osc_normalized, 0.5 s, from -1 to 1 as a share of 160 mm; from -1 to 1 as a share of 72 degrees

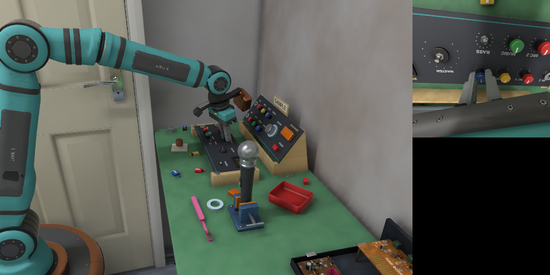R 726 324 63, 17 12 -98, -57 82 0, 16. Camera 730 -729 571, -7 90 -44, 100 7 -1

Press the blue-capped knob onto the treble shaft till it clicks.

[0.009, 0.008, 0.025, 0.000, 0.000, 0.000, 0.44]
